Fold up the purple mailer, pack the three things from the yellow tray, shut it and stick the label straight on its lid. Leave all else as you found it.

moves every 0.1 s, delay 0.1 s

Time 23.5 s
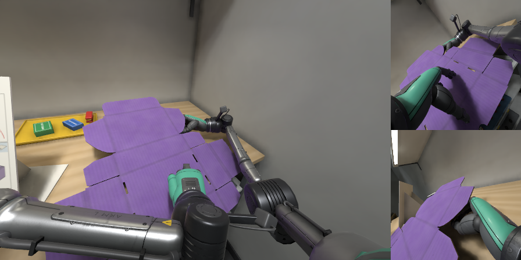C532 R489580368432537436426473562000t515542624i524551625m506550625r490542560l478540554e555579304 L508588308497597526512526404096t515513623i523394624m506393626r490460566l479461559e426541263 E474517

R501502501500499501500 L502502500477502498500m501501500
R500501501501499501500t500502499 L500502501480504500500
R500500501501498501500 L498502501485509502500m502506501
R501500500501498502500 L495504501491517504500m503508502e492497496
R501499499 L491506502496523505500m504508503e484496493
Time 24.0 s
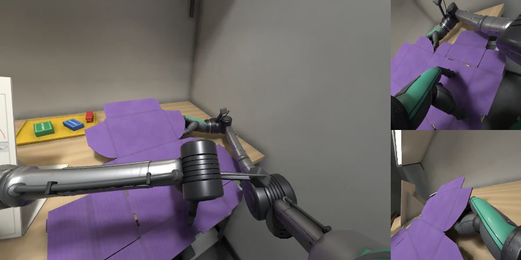C532 R489582369434536434425471559000t515542624i524550625m506550625r490542560l478540554e554577306 L507587308496600494502494400096t515513623i523394624m504390623r490460566l479461559e427543264 E474517

R501498498501499502500 L488507502499528506500m504507503
R501499498500498502500 L488507503500531506500
R501498498500498502500 L488507505501532506500m503503502
R502498498 L488507506502533506500m503501502
R503498497501499501500 L489507507502533507500m503498501
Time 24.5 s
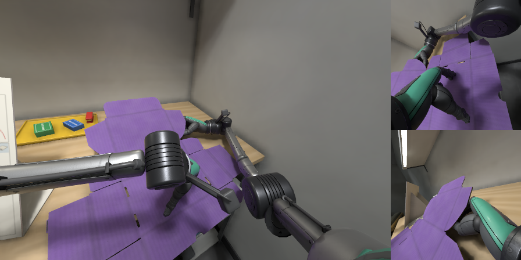C532 R490581368434533433425468558000t515542624i524551625m506550625r490542560l478540554e553576306 L501587311484599504452496413096t515512623i523394624m506399626r490460566l479461559e417541259 E474517

R503497497501498502500 L490507508502530506500m503496501e487500491
R503497497501498502500 L492510506503522502500m502494500
R502497497501499502500 L494513503504514499500m501492500
R502498497500499502500 L496514502503509499500m500490500
R502498498 L497513502502506500500m501488500
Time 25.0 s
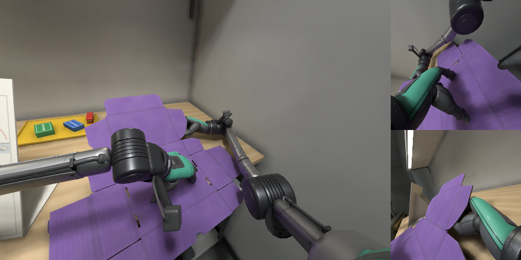C532 R491580367435532431424465555000t515542624i524551625m506550625r490542560l478540554e553577306 L497589315487597521420502439096t515512623i523394624m507401626r490460566l479461559e408544253 E474517

R501499499t501510496i498494498m499495497r500499501l501500501 Lm500487499
Rt502522490i496488495m499490494r500499500l501500500 Lt500499500m500488499
Rt504531483i495483492m498485491r500500498l500501499 Lt500498501
Rm499485491l500501498 L498509501t501497501
Rr500501497l500501498 Lm500499499
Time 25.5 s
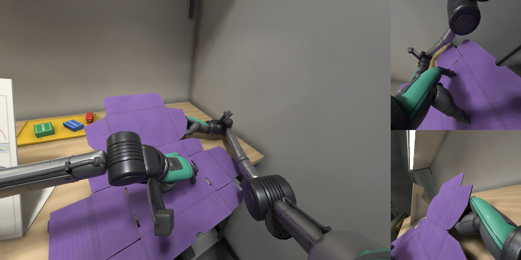C532 R491580366435531431424464555000t515546622i523550625m506548624r490541559l478541554e553577306 L497589315488597523418503442096t515514622i523394624m507389625r490460566l479461559e407545252 E474517

Rm498487492l500501498 Lt501496501m499500499
Rr500501498 Lm499501500
R501500498500499500500r500501498l500500499 Lt501495502m499502501
R506499491500496500500 L498509501i501501500m499503501
R510498484499493500500 L498510501500499501500t501494502m499504501
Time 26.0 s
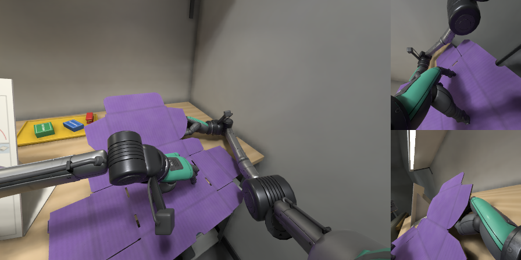C532 R492579365436531430424464554000t515547622i523550625m506547624r490543556l478542552e553577306 L497589315488597523418503443096t515515622i523394624m507389624r490460566l479461559e407545252 E474517

R511498482498491500500 L498511501503499503500m499505501
R511500483498491499500 L498511500505499505500t502493502m499506501
R510501485497493494500t504527485 L498510500506500505500m500505501
R509500486497494489500i495482492m498485492 L499509500507500505500t502493502i500503501m500501500
R509501487497495486500 L499508500507500505500
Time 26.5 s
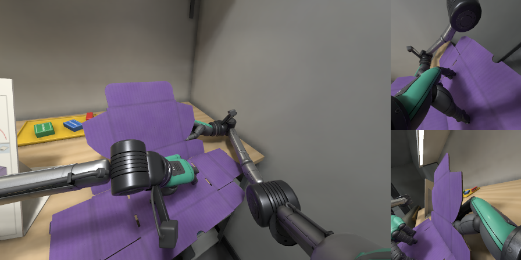C532 R498579356448532421415471544000t516547622i524551626m506547624r490543556l478542551e556580304 L497590315483594530418503442096t515514622i524393623m506395625r490460566l479461559e407545253 E474517

R508502489496496484500m498485491 L499508500506500504500t502492502i500505501
R508499489496500481500t504528484i494482491m498485490 L499508501506500504500i501506502
R507496489498503478500 L498508501506500504500t503491502i501509503
R507495489498504476500t501508497i497493497m500497498e525497498 L498508501505500504500i500512504
R506495490499505477500t501511496m500496497r500500501l501500501e529492500 L498509501505500504500t503493502e501500502
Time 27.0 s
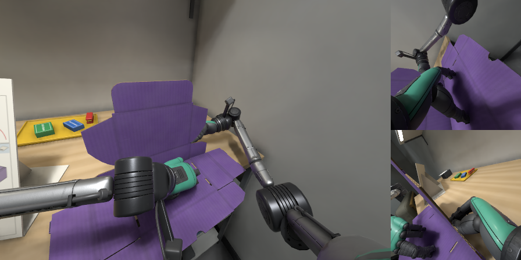C532 R502578350462543418410504544000t515547622i524549625m506547624r490543556l478542551e563581303 L497590315476588540418504443096t514513622i524393624m506394625r490460566l479461559e408545253 E474517

R505497488503507482500t502513495i497492496r500499502l501499502e528497495 L498509501506500504500t503495501i500513503
R504498487508508486500t502516493i497489495m499492495r500499502 L498509501506499504500t504496501i501513503
R503500485510508487500t502517492i496487495 L498509501505499504500i501513503
R502501485510508489500t502524487i494482493m497485492l500500499 L497509500504500504500i501512503
R501503485509506492500t501519491i495485494m497488494r500501499 L497509501503500503500t505497501i501513503
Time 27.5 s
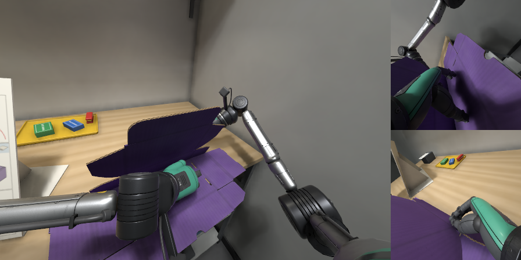C532 R504578343467562429422525557000t517547623i524552626m508549625r490542558l478541553e576580300 L497589315472582549418505444096t513511623i523396625m506394625r490460566l479461559e409544254 E474517

R501505486508504494500t500514494i496488495m497490496r500501500l500501500
R501506489507504495500t500508496i497493497m499494497r500500501l501500501 L497509502501499502500t506497501i502512503
R501506492506504496500t501503499i499496499m501496499r500499502l501500502
R502506495t502503499m502497499r500499503l501499502 L496509502
R500505498499499499500t501503499l500499502
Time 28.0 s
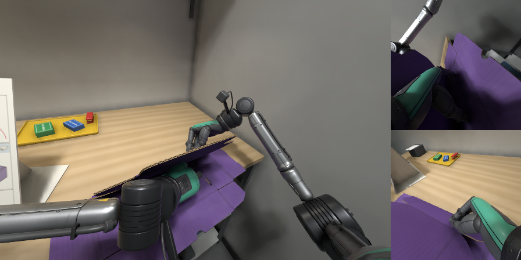C532 R505579338468575442429522567000t515545623i524549625m506548625r490542559l479541554e585581295 L498589315470580552417506444096t513512623i522397625m506394625r490460566l479461559e409544254 E474517

R497503503496497498500t500501499i499498499m500498499 L496509502498499501500t507497500i503511502
R496502509493495498500t500500499 L496509502497499500500
R494500517492494498500i500498499m500499500 L496509503495499499500t508497500
R493498522492494498500m499500500r500500499 L496509502494499498500t508497501i503512503
R492498522493495498500t501501499 L496509502494499498500t508497501
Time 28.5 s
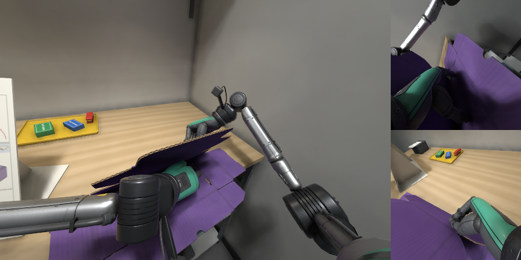C532 R503578343474569433425530559000t515543623i524548625m506547625r490541561l478540555e579578300 L497589315472582550417505444096t514511622i523397625m506394625r490460566l479461559e409544254 E474517

R492501519494496498500i500500501m499500500 L497509502494499498500
R493504518496496499500t501505498i499500499m500501499r500500501 L496509502493499497500t511497501
R493507519497497500500t501506498i499498499m500500499 L496510502493499497500t508497500
R493510518496497499500t501507498i498497498m500499498 L497510501493499497500
R493511515497497499500t501507498i498495498m500497498 L497510501493499497500t507497501
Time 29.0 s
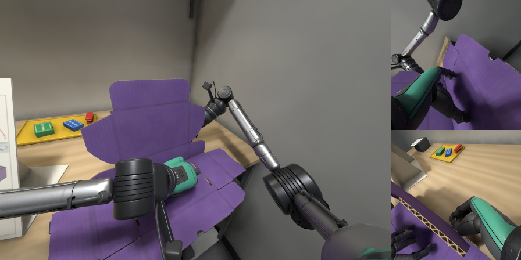C532 R500579353481563424421537550000t516546622i525551625m505548624r490541561l478540555e566571308 L497589315477588541418505443096t515512622i524398625m506394625r490460566l479461559e408544253 E474517

R496507509t501508498i497494498 Lt507497501
R499502503500500500500t501508497m501496498r500500499 Lt506497501
Rt500503499i498495498m501498499r500500497l501501498 Lt505496501
R500500501t500498501i499498499m500501501
Rt500498500i500498499
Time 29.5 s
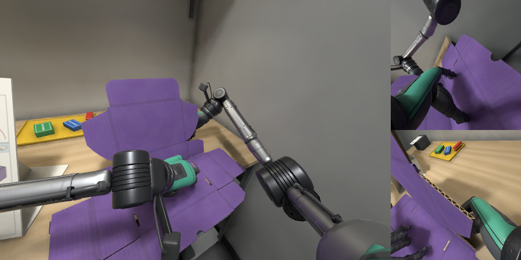C532 R499582356483561423421538547000t516547622i524552626m506549624r490541560l479540554e561568310 L497589315479591537418505443096t514512622i524398625m506394625r490460566l479461559e408544253 E474517

Rr500500501
Rl500500501
hold
R508497508503502498500t500497500i499500500m500502500 L498505500t505497501
R526491524511504494500t500487502i501508502m500512502r500500502l501499502 L497494500i501511502
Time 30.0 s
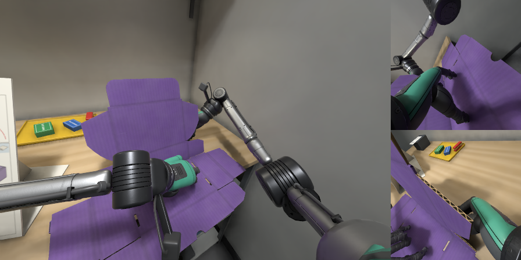C532 R499582356483562423421538548000t516546622i525552626m505549625r490541560l479541554e561568310 L497589315479591537418505443096t514512622i524398625m506394625r490460566l479461559e408544253 E474517

R538486533518506491500t499476502i501519501m500520502l501498503 L496485500498500500500
R538486530520508490500t499474502i501520501m500522501l500499502 L495482500495500498500t499501501i500499500e496488497
R533488520520506492500i499516500m501517499r500500502l500500502 L491485500493500496500t497503500i499489498e494490495
R530489509520501496500t500492500i498509499m501509499l500500502 L485490501492500495500t497502500i499487497
R531492496520496500500r500500502 L479492502491500494500
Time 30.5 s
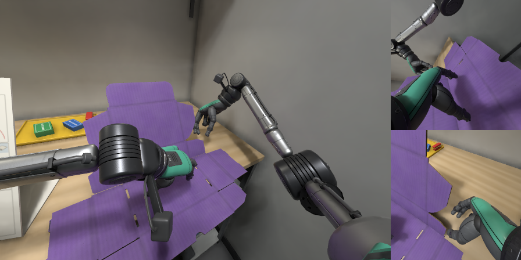C532 R517576370487585449432529567040t515519624i525573627m505574626r490541563l479539557e571561310 L494582315483594529418503443096t517511623i525400626m506394625r490460566l479461559e406540251 E474517

R536493481520494502500r500500502l500500502 L475494501491500494500
R537494471518493503500t500501500i500500499m500499500 L479497500493500496500t499500500
R530496469514494503500i500499499r500499501e550503465 L489499500
R518498477509496502500r500499501
R508500489
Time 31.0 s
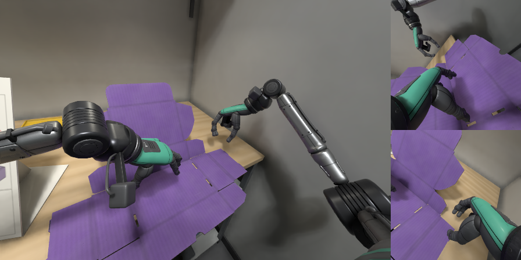C532 R534573360487597478425505566042t515518624i524575625m506575626r490541565l479539560e596566296 L485580315490598518418502442096t515512623i524396625m506394625r490460566l479461559e400541245 E474517

R502501498500499500500
hold
hold
R485496512
R469494526500500501500
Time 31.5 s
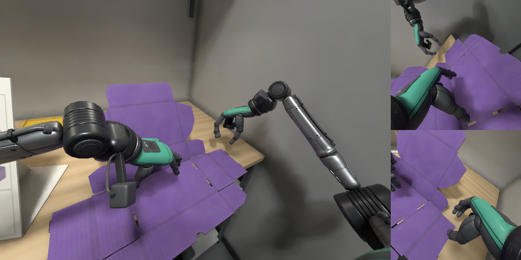C532 R535573359487597480424504565041t515518624i524575625m506575626r490540566l479539560e600566293 L485580315490598518418502442096t515512623i524396625m506394625r490460566l479461559e400541245 E474517

R458499536501499501500
R453507540501498501500
R450509540502498501500
R448508537503499501500
R444503530504499501500
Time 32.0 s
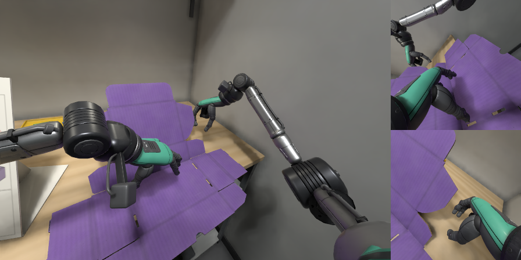C532 R511574379486597480422501562041t515518624i524575625m506575626r490540566l479539560e576564308 L485580315490598518418502442096t515512623i524396625m506394625r490460566l479461559e400541245 E474517

R440499523505498501500
R437496517506498502500
R440495511506499502500
R463497506
R487499502502500500500
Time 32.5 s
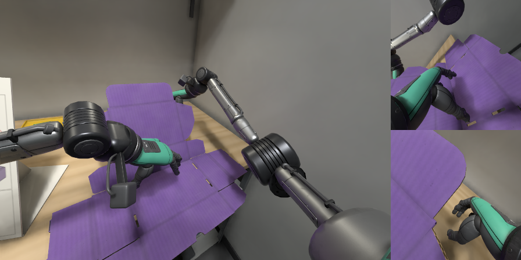C532 R480573389484598487420495560041t515519624i524575625m506575626r490540566l479539560e549555314 L485580315490598518418502442096t515512623i524396625m506394625r490460566l479461559e400541245 E474517

hold
hold
R500499500 L500499499
R500492499e498494498 L500494499e502504499
R500483499e494484495 L500485499e505505497
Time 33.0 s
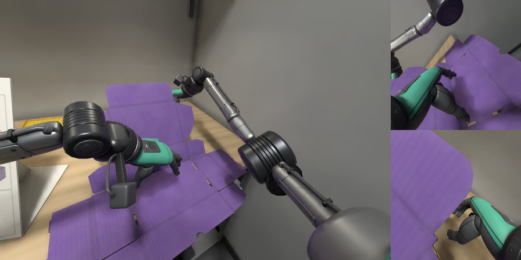C532 R479573390484598488420494560041t515519624i524575625m506575626r490540566l479539560e546554314 L485580315490598518418502442096t515512623i524396625m506394625r490460566l479461559e400541245 E474517

R501475498501500501500e491474492 L501477499501500500500e508501495
R501472498e490467491 L501473499e510496494
R500473499e490463491 L500473499e510492494
R500480500500500499500e491465492 L500480499e508491494
R500484500e492467492 L500484500e508490494
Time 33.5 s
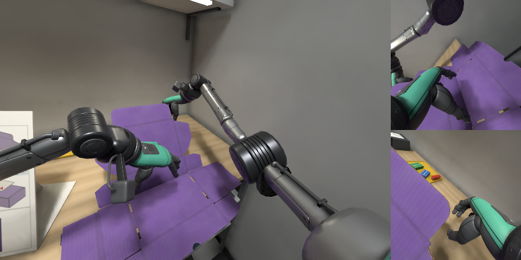C529 R475573396483598488420493559041t515519624i524575625m506575626r490540566l479539560e539553317 L481580321490598519419503442096t515512623i524396625m506394625r490460566l479461559e401554249 E474517

R500483500e490463491 L500482501e508489494
R500481500e488454490 L500480501e509489494
R499479498e488444489 L500482499e510491494
R500479497501500500500e491447489 L500487500e510494493
R501488498e496471494 L499496500499500500500e508502496
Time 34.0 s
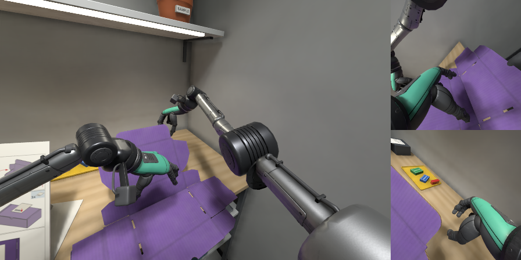C525 R471577402483598488419493559041t515519624i524575625m506575626r490540566l479539560e530544318 L478585327490598519419503441096t515512623i524396625m506394625r490460566l479461559e403563251 E474517

Le505506499
Re500503502
L500498502
R499496500
hold
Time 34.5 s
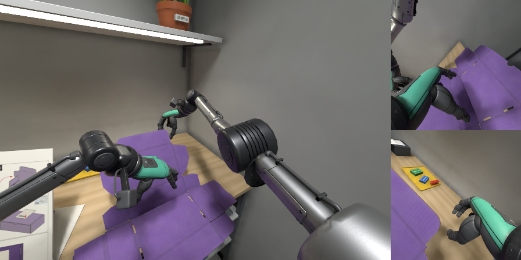C525 R471578402483598489419493559041t515519624i524575625m506575626r490540566l479539560e528539317 L477588328490598517419502441096t515512623i524396625m506394625r490460566l479461559e405566251 E474517

B496497500
B490490499
B481482499
B474476498
B468471498
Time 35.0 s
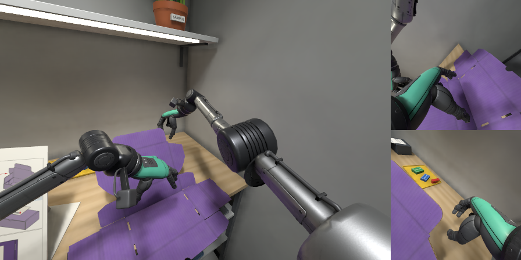C525 R471578402484598489419493559041t515519624i524575625m506575626r490540566l479539560e527539318 L477588328490598517419502441096t515512623i524396625m506394625r490460566l479461559e404566251 E474517

B464468498
B462466498
B463467498
B466470498
B471474498
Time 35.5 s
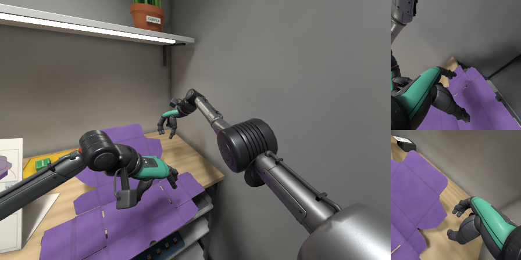C525 R470578403483598489419493559041t515519624i524575625m506575626r490540566l479539560e525539319 L477588329490598518419502441096t515512623i524396625m506394625r490460566l479461559e402566252 E474517

B478479498
B486486499
B494494500
R497501501
hold
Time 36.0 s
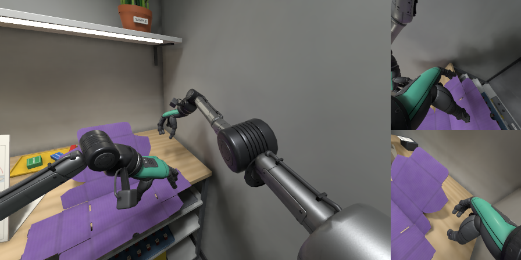C525 R470578403483598489420492559041t515519624i524575625m506575626r490540566l479539560e527539318 L477588329489598518419502441096t515512623i524396625m506394625r490460566l479461559e404566251 E474517

hold
hold
hold
hold
hold
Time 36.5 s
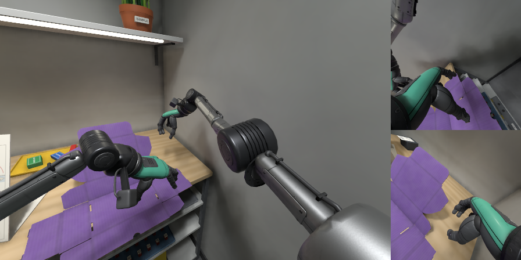C525 R471578403483598489419493559041t515519624i524575625m506575626r490540566l479539560e528539318 L477588329490598518419502441096t515512623i524396625m506394625r490460566l479461559e404566251 E474517

hold
hold
R503501498501499501500e510529503 L497500501
R506503492501499502500 L494501502
R508506488501499502500 L493502503
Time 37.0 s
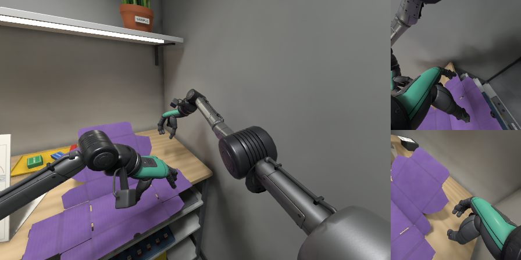C525 R471578402482598490419492558041t515519624i524575625m506575626r490540566l479539560e530544319 L476588329490598518419502441096t515512623i524396625m506394625r490460566l479461559e404566251 E474517

R508504488501498502500 L493501502
R507503489501498502500 L493501502
R507504489501498502500 L493501502
R508505489501498502500 L493501502
R507504489501498503500 L492501502
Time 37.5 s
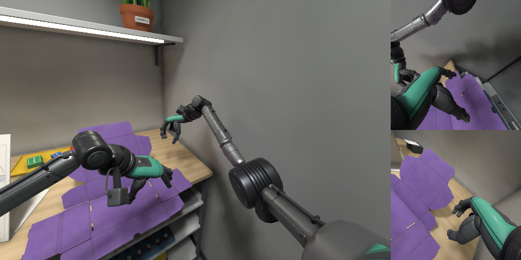C525 R475581396479597492418487555041t515519624i524575625m506575626r490540566l479539560e539564318 L472589330490598518419502441096t515512623i524396625m506394625r490460566l479461559e403566250 E474517

R507504490 L492501503
R507504490501499502500 L493501503
R507505488501498502500 L492502502
R515511475503496505500 L479510507
R525518458505493508500 L462519514
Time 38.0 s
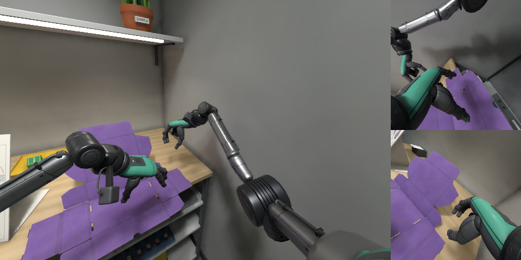C525 R479583389475597494417482552041t515519624i524575625m506575626r490540566l479539560e545574314 L468590332490598518419502441096t515512623i524396625m506394625r490460566l479461559e402567248 E474517

R529523450506491510500 L452524517
R527523448507490511500 L449525518
R524523450507490512500 L449527518
R521524453506490511500 L451530516
R517524456506490511500e515528451 L463532512501500501500
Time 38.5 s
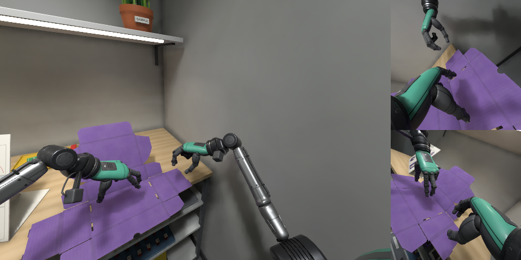C525 R492595363457590501415459534041t515519624i524575625m506575626r490540566l479539560e564600293 L441605341490598517419502441096t515512623i524396625m506394625r490460566l479461559e399570243 E474517

R513524459507491511500 L478531508
R509524464507491511500 L491522504
R506523467506490511500
R502523471506490511500 L500501500
R498524476507490511500
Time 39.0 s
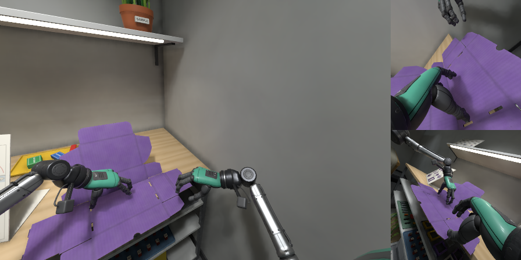C525 R497607343439579503422439513041t515519624i524575625m506575626r490540566l479539560e570611269 L433616345489598518419502441096t515512623i524396625m506394625r490460566l479461559e400574242 E474517

R493524480505490511500
R488522482502489511500
R483521481500488510500 L500499500
R479521480499487510500e493501502
R480517483499490508500e497500504
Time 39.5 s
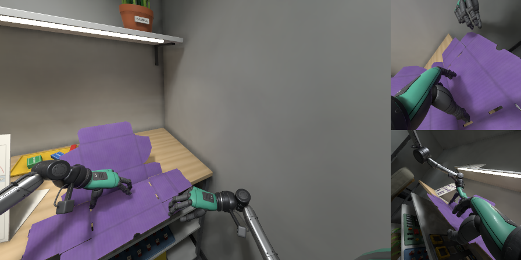C525 R491619331424565494436424495041t515519624i524575625m506575626r490540566l479539560e565614260 L433616344489598518419502441096t515512623i524396625m506394625r490460566l479461559e400574242 E474517

R486511488500493505500e496500503
R493505493500496503500e496501502
R498502497
hold
hold
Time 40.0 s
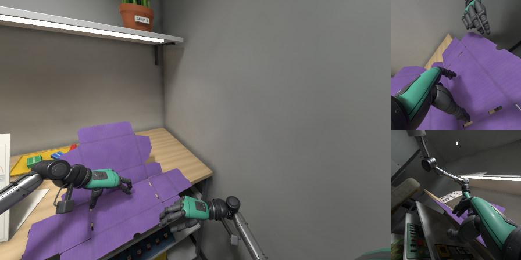C525 R486623326420559486442419490041t515519624i524575625m506575626r490540566l479539560e563615261 L433615344489598518419502441096t515512623i524396625m506394625r490460566l479461559e400574242 E474517

R486500506500499500500e495498511 L501506500
R473500510500498500500e494496522 L501513501
R475500510500498500500e494496521 L500516501
R484499507500498500500 L500513501
R492491503500499499500 L501509500
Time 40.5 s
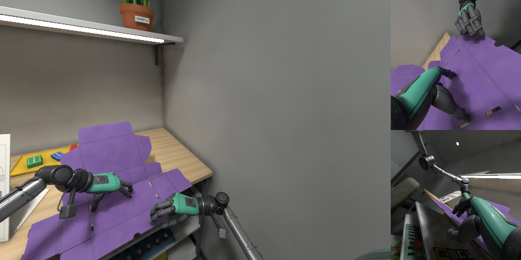C525 R477623330421559484443419488041t515519624i524575625m506575626r490540566l479539560e561613267 L433621345489598518419502441096t515512623i524396625m506394625r490460566l479461559e401575242 E474517

R497483500501500497500 L501508499i500498499
R499479500501501496500 L500508499
R498477502501500496500 Lm501499500
R495477506501500495500 Li501496499
R491478510501500494500 Lt502498501
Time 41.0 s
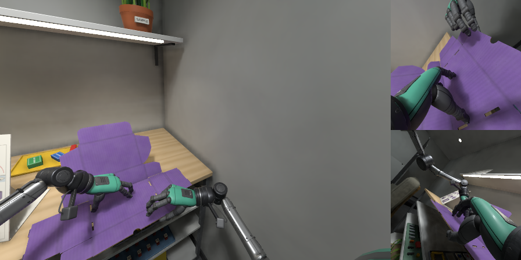C525 R475614330425564484438423487045t516515624i524575625m506575626r490540566l479539560e561612271 L433621345489598519419503441096t514513623i522396625m506394625r490460566l479461559e401576242 E474517

R489479513501500495500t498505500 L499509499
R487482515501500496500t497507500 Li503497499
R485486518501500497500t497509500
R484490520501500497500t496510500 Lt503498501i503499500m501501501
R483493521
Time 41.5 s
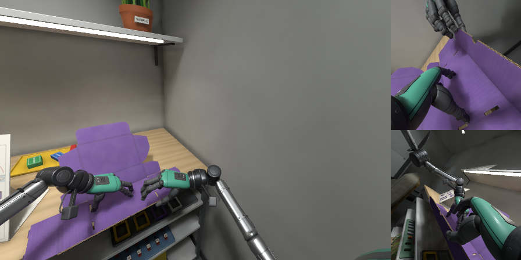C525 R469605338430570485431429486045t517515625i524575625m506575626r490540566l479539560e559609281 L433621346489597519419502441096t514513623i523392623m505393625r490460566l479461559e401576242 E474517

R482497522t495508499 Lm502501501
R482504522501500498500t495507499 Li502501500
R483509520501500497500 L500508498498501500500
R486510516501500497500
R490508511501500498500t495505499 Lt504497501m503501500
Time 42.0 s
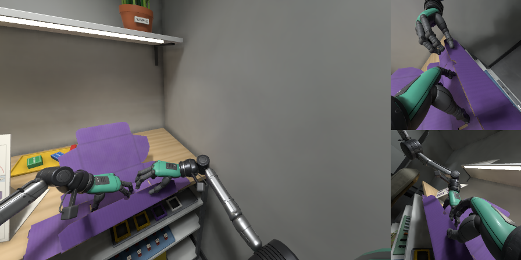C525 R461606348433573486429432485039t517521625i524575625m506575626r490540566l479539560e551603291 L433621346489598519419503441096t514513623i524394624m505393625r490460566l479461559e401576243 E474517

R495505505t494502499 Li501500500
R500502500
R505497493500500502500t495498499
R510494487499500503500t496497500 Lm502502501
R514494483499500503500t497495500
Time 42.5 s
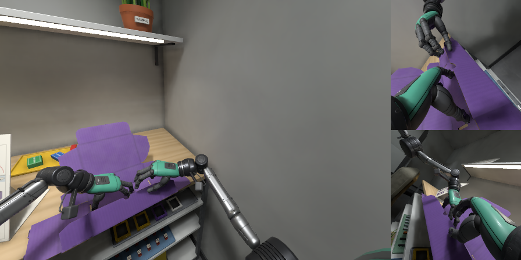C525 R461605348433573486429431485036t513524623i524575625m506575626r490540566l479539560e550602292 L433621346489598519419503441096t515513623i524394624m507393625r490460566l479461559e401576243 E474517

R515496482t498495500 Lt504496502
R514500482500499502500t499495500 Lm501502501
R512505483t500496500
R511509485t501497501
R510510486t502499501
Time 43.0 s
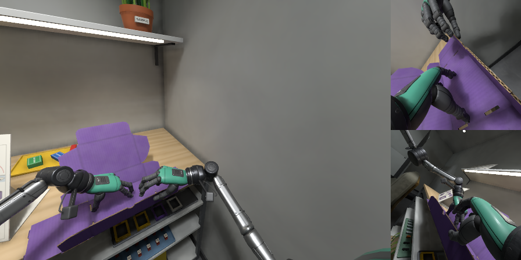C525 R468605338431571486431429485042t512518624i524575625m506575626r490540566l479539560e557607284 L433621346489598519419503441096t515513623i524394624m507393625r490460566l479461559e401576243 E474517

R506507491t503501501 Lt504496502
Li500501500
R500500501
Lm501502500
Lm501502500
Li501499499
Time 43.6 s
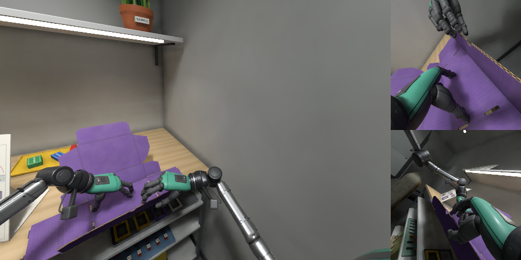C525 R471607335431570485431429485041t515519625i524575625m506575626r490540566l479539560e560609280 L433621346490598519419503441096t515512623i524395625m506393625r490460566l479461559e401576242 E474517

R499501501 Lt505495502
hold
R499501501 Lt507495502i501498499
Lt505495502
Li501497498
hold
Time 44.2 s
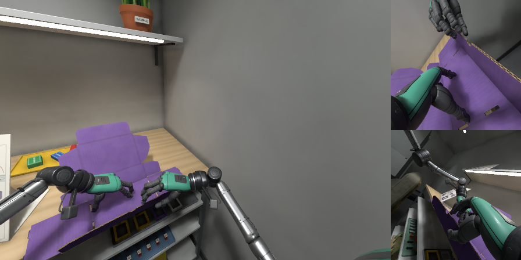C525 R471607335431570485431429485041t515519625i524575625m506575626r490540566l479539560e560609280 L433621346489598519419503442096t515513623i524395624m506393625r490460566l479461559e401576243 E474517

R504501507498507498500t500495500i500505501m500505500 Li501496498m501503501
R513503518494519494500t500489500i500511501m500511500 Li501496498
R519505526490527491500t500484500i500515500m500516500 Li501496498
R518505527490529490500t500482500i500517500m500517500 Li501495498
R515504526490529490500t500483500i499513500m500516500
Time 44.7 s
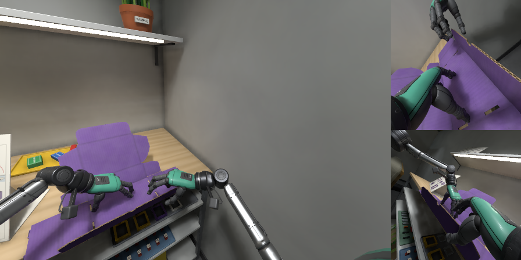C525 R476609344436576497424436514067t515506625i524588626m506588626r490540566l479539560e565610276 L433621346489598519419502442096t515512623i524394624m506393625r490460566l479461559e401576243 E474517

R513504524490530491500i500510499 Li501495497
R510504522491530490500i500505499
R506504519491529490500e487505494 Lt505495501
R501500519491526492500 Lm501504501
R495496521491520495500
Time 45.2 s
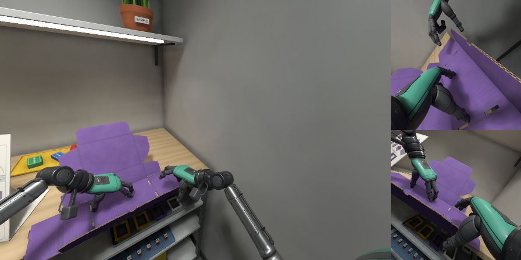C525 R482611356453587513436456563094t515492624i524601625m506601626r490540566l479539560e566611273 L433621346489598519419502442096t515512623i524392624m506393625r490460566l479461559e401576243 E474517

R488493523492514497500
R484491522494509498500
R479489517497506498500 Lt505494502m500505501
R474489511499503498500e485490521
R471492504500500495500e490488522
